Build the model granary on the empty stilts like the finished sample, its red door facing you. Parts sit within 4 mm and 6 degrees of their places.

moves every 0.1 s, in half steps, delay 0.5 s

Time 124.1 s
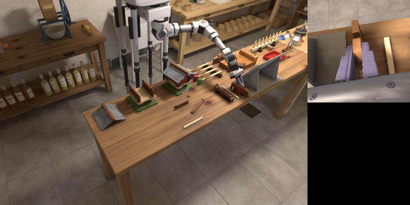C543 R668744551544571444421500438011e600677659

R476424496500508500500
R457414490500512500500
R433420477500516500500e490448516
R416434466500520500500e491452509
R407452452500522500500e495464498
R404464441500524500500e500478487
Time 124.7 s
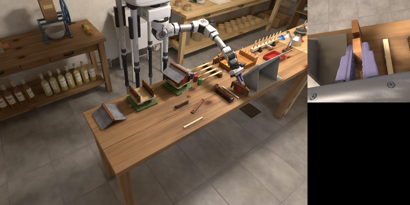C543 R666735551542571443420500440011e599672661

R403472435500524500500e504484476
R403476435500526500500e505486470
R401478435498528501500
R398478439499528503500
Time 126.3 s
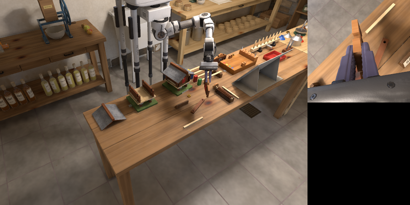C543 R584708516493570429401500510011e600658646

R383486520501532502500
R384488527500532500500
R384486531500530500500
R385486535500528500500
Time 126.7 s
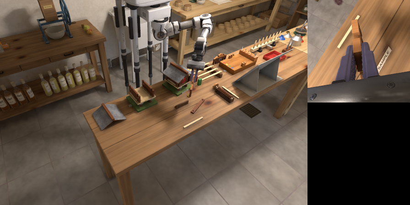C543 R556705516475571434407501536011e601658640

R388486540500528500500
R390486544500528500500
R391484545501526502500
R392484547501524502500e488474457
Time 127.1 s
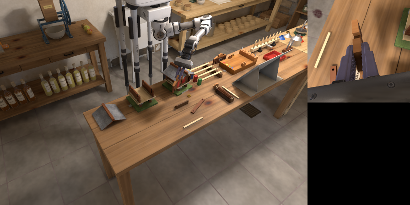C543 R534702521462571440416500554011e600658633

R392486547498522501500e482468451
R393490546500520500500e478466442
R395500536501518502500e472474427
R402516522501516502500e473504411
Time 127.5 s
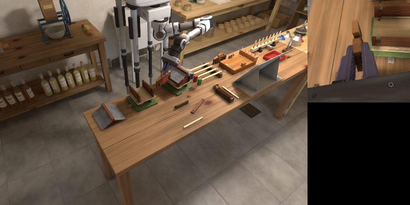C543 R511699529451571449428501569011e599655625

R426534503500512500500e478524415
R454546489500506500500
R484544486
R499534489
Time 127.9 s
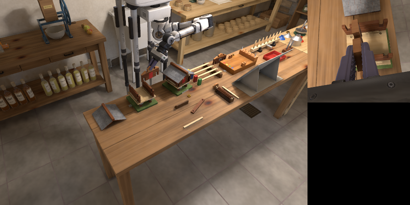C543 R488697539444571457440500580011e594648613

R504520494
hold
hold
hold
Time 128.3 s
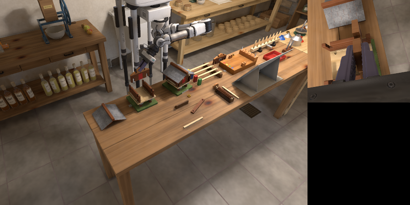C543 R474705539441571462445500584011e590652599

R489502501
R478506500
R476518501
R483526502
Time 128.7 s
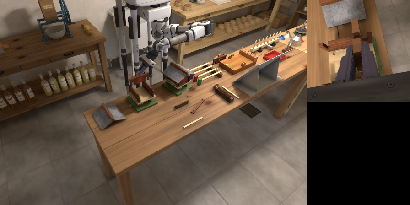C543 R474708538441571461445500584011e590653598

R492530502
R498530501
R500526500
R500518500
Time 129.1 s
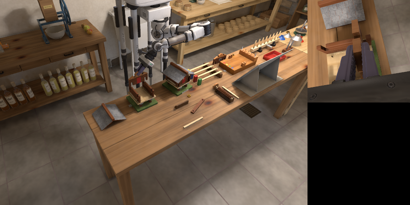C543 R471710538441571461445500584011e588653594

R500512500
R500510500
R500512500
R500514500
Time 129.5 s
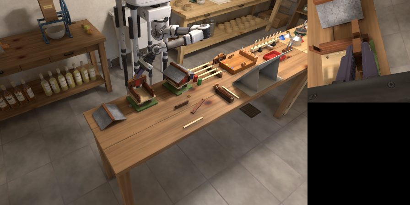C543 R470716538441571461445500584011e588658591

R500516500
R500516500
R500516500
R500516500
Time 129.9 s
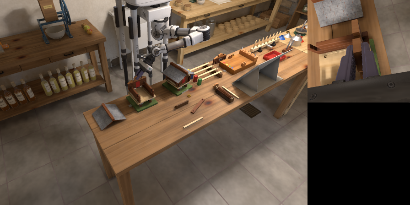C543 R470719538441571461445500584011e588660591

R500516500
R500514500
R500510500
R501508502
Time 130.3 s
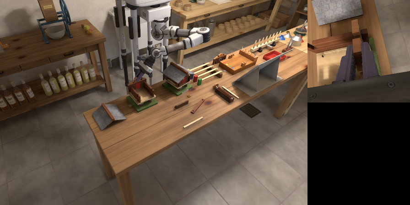C543 R470722538441571461445500584011e588663590

hold
hold
hold
R500502500501502502514
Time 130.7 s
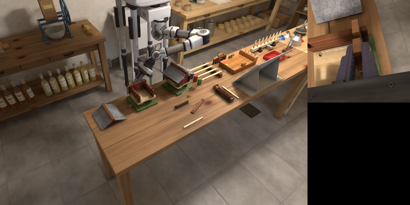C543 R470725538441571461445500584011e588666589

hold
R502504499500500500500
hold
R499502498
Re496492497
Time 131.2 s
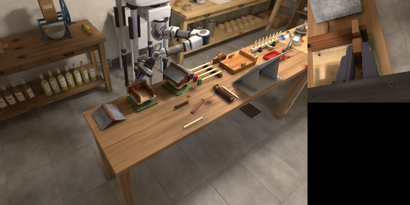C543 R470725538441571461445500584011e588666589

hold
hold
hold
R500476500500500500535
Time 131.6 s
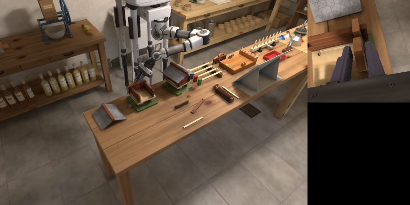C543 R470726538440571462446500584025e588666589

R500448500
R500420500500494500500
R499402498500488500500
R501392497500482500500e492428524
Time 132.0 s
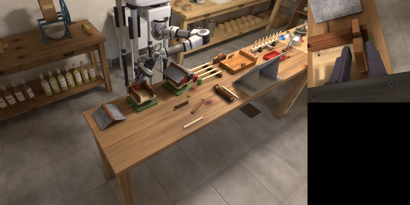C543 R470726538440570462446500584025e588665589

R503388496500480500500e492448520
R506386499500476500500e496470515
R516388501500474500500e504488512
R543402505500472500500e514498529
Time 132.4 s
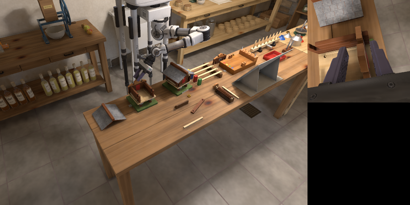C543 R470714538441570460443500582050e587654592

R570422506498470501500e527500554
R593460494498470501500e534506573
R606498481500468500500
R612522469500466500500
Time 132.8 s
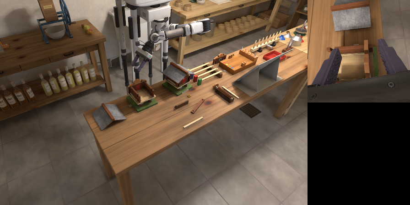C543 R471690538449571451431500572060e586646596

R613530466500464500500
R615530467500464500500
R616526469500462500500
R617524475500462500500
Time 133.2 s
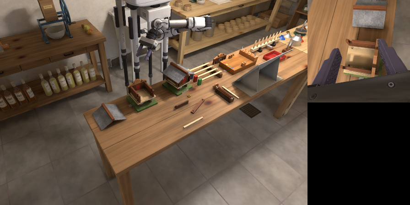C543 R487677538460570441417500556060e593648609

R617524484502460499500
R617522493501460497500
R617518498499460498500
R615516503500460500500
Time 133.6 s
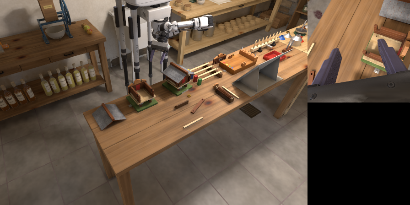C543 R511682531476570433405500533060e598652623

R613516511500460500500
R609518517500460500500
R610516523499460498500
R608514529499460498500
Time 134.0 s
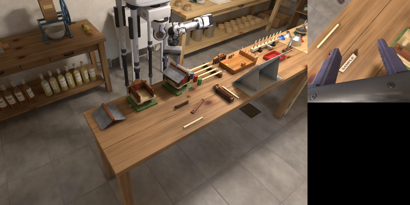C543 R535687528497571429400500505060e600654636

R606514534502460499500
R602514539502460499500e492494546
R598516545500460500500
R597514552500460500500
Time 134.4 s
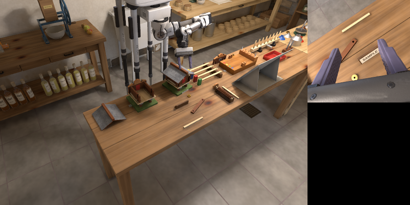C543 R559691530517570431403499476060e600656647

R596514555500460500500
R593514561502460499500
R588514565502460499500
R587514571500460500500
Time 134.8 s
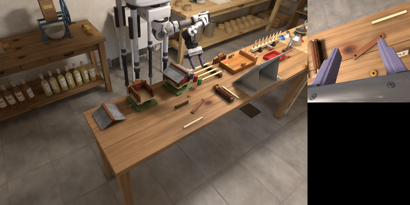C543 R581694538536570439414500449060e598656657

R584514574500460500500e484500544
R580516581500460500500e481498543
R576516585502460499500e481500543
R572518591500460500500e479506544
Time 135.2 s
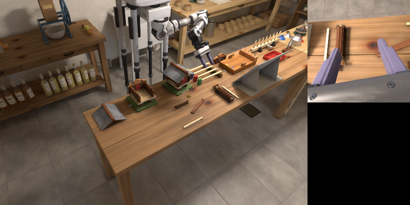C543 R601697550552571452432500426060e596658666

R570520595500460500500e478506546
R563520600502462499500
R557520606502462499500
R550520609500462500500
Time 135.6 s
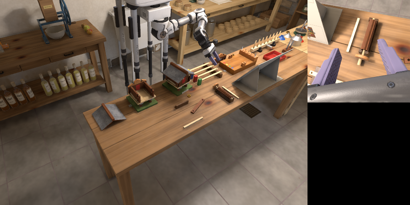C543 R619700566563571469456499410060e592658675

R544524610500464500500e465494546
R536526612500466500500e461486544
R527526614502466499500e462498546
R517528615500468500500e458510550
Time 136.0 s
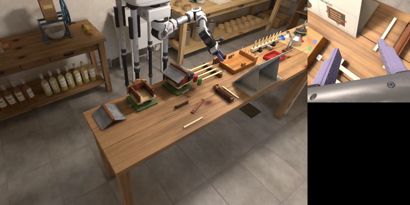C543 R634705590570571491487500401060e587660685

R510532614500468500500
R503536614500470500500
R500540612500472500500
R502542606500476500500
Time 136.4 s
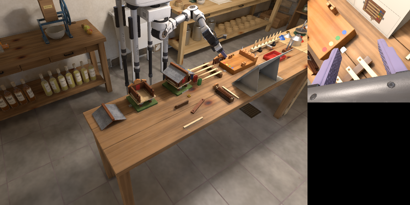C543 R642709610570571506509500400060e579659695

R509542598502478499500e462498528
R519540582503482501500e478464509
R527532563501486502500e493452495
R528522542500490500500e501472493
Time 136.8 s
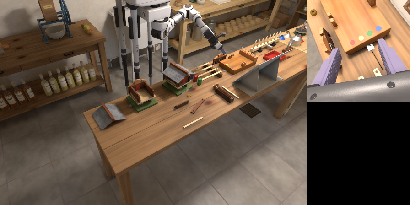C543 R644716635567571522531499405060e569663706

R525514528500494500500e504494496
R515506513500496500500
R504502504
hold
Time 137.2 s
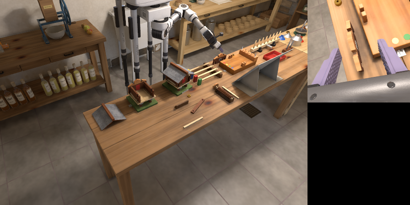C543 R646725654563571532545500411060e564659709

hold
R511510508500500500468
R522524513
R523540515
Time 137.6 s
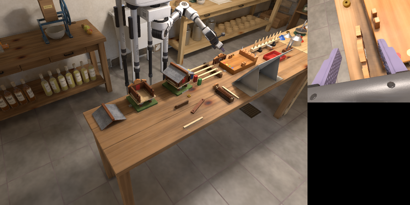C543 R651728659562571535549500413060e565658708

R519548511
R510550506
R504548503
R500538500
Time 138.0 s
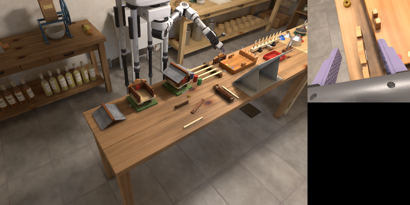C543 R653730660561571535549500413060e565660708

R500528500
R500514500
hold
hold
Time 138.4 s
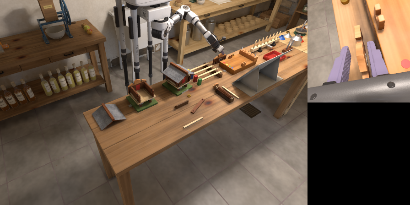C543 R655740662562571535549500413028e567667708

R500500500500500500472
hold
hold
hold
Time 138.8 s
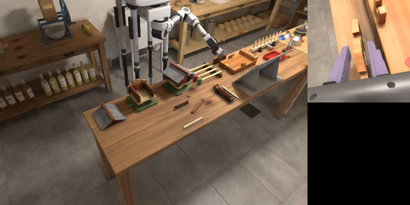C543 R655744662562571535549500413028e568669708

hold
hold
hold
hold
R499478498500502500500e497482499
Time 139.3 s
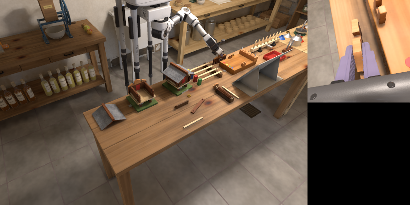C543 R655744662562571535549500413011e568669708

R494456492500504500500e490464503
R480436474500512500500
R467430452500520500500
R458434429500526500500
R455444415500528500500
R459454404500530500500e504466489
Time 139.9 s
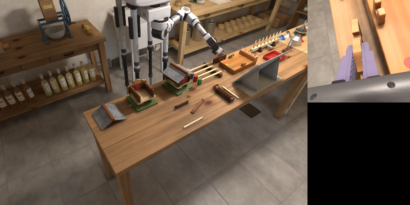C543 R655740661562571534548500412011e567666708

R464460397500534500500e513466480
R467464393500536500500
R469466393500538500500
R470470394500538500500
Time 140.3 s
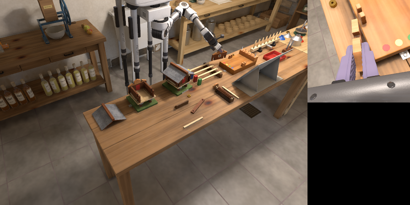C543 R647726648567571523532500405011e564657709

R469472397498538501500
R467474402498538501500e518484478
R466474405500540500500e522506482
R463476407500540500500e527528487
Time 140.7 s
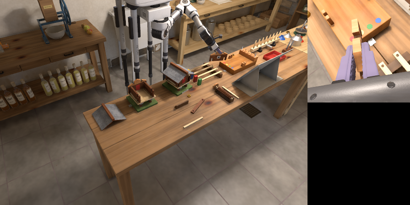C543 R639718626571571505507500400011e567651704

R461480412500538500500
R457480414500538500500
R454480416499538498500
R452482421498538501500
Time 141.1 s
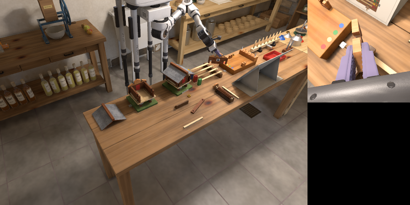C543 R632713605569571485479500402011e572650699

R451482424498540501500e515492477
R447482426500540500500e516488474
R444484427500538500500e518490473
R443484430500538500500e519494475
